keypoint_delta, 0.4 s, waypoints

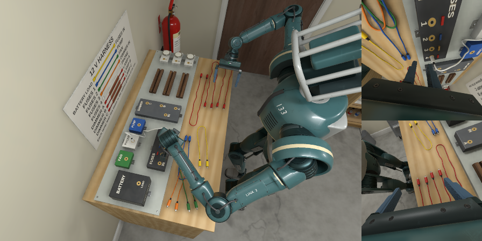R 255 869 791, -17 79 -60, -96 2 30, 110. L -29 900 460, 5 88 47, -83 -23 51, 26. Base. Camera 1019, 1 85 53, 100 -1 0

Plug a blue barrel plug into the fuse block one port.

L573573483497488514512468550 B500500500
